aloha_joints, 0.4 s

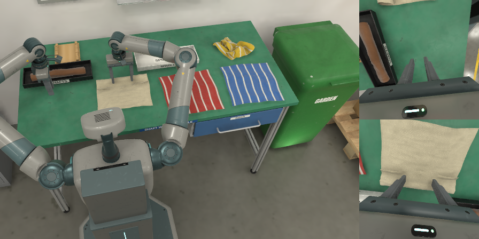R joints 120 25 -103 92 -64 90 -116, 605 -104 903, 1 0 -100, 1 100 0, 87. L joints 129 44 -100 103 -59 100 -30, 527 243 980, 0 0 -100, -100 0 0, 32. Torso joints 443. Base. Camera -653 -50 2195, 58 -18 -80, -23 -97 5
[2.246, 0.763, -1.738, 1.798, -1.034, 1.753, -0.525, 0.25, 2.087, 0.438, -1.795, 1.601, -1.117, 1.565, -2.019, 0.68, 0.443, 0.000, 0.000, 0.000]

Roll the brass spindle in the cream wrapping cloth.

[2.245, 0.763, -1.738, 1.798, -1.034, 1.752, -0.525, 0.25, 2.120, 0.429, -1.834, 1.580, -1.145, 1.511, -1.781, 0.55, 0.443, 0.000, 0.000, 0.000]
